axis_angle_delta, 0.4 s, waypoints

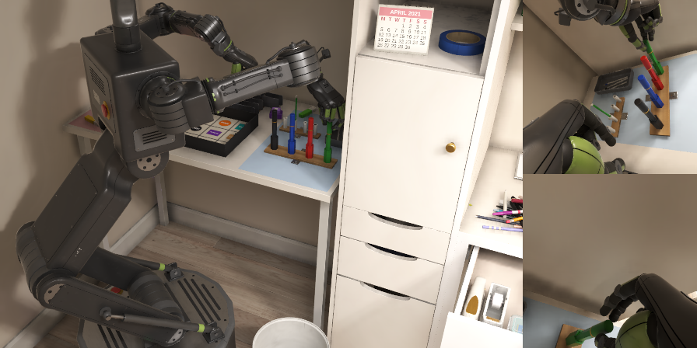R 560 -133 142, 0 0 -100, 35 -94 0, 21, tips 15 29 124, 24 65 125, 6 65 125, -10 40 62, -22 40 57. L 403 101 193, 0 0 -100, -94 34 0, 8, tips 15 -30 125, 16 -63 126, 6 -43 74, -10 -40 66, -22 -39 59. Base. Camera -402 -1419 1006, 41 73 -55, 87 -49 0

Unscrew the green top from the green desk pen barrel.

right position: -0.1 0.0 -0.1; rotation: 0.00 0.00 -1.00 49.5; gripper: 2.2; thumb: 0.0 0.0 0.0; middle: 0.0 0.0 0.0; ring: 0.0 0.0 0.3; little: 0.1 -0.1 0.3
left gripper: 0.8; index: 0.0 0.0 0.0; middle: 0.0 0.0 -0.1; ring: 0.0 0.0 0.0; little: 0.0 0.0 0.0
base: 0.0 0.0 0.0
